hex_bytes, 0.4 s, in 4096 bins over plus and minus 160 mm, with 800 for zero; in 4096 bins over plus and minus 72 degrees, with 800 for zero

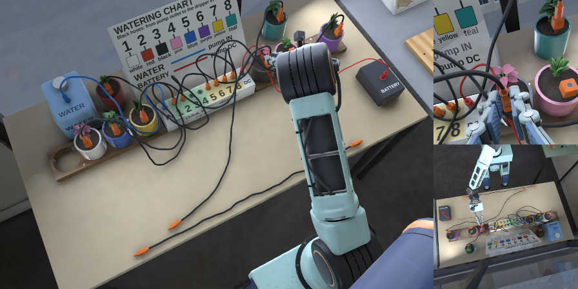R 171 1043 752, -33 69 65, 89 -1 46, 13. Base. Camera 1200, -1 92 40, 100 1 0

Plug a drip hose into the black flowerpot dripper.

7B380483A800800800FFF800800800
